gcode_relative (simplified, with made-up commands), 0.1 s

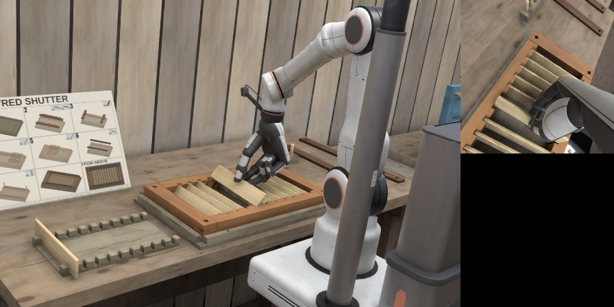R 485 -53 91, 9 61 -79, -3 -79 -61, 4, tips 22 53 176, 34 77 178, 9 78 177, -15 61 79, -31 59 72. Base. Camera -679 1062 725, 70 -63 -33, -64 -76 11

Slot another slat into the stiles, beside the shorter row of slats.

G91 G1 X0.2 Y2.8 Z-2.7 A0.0 B0.0 C0.0 S0.0
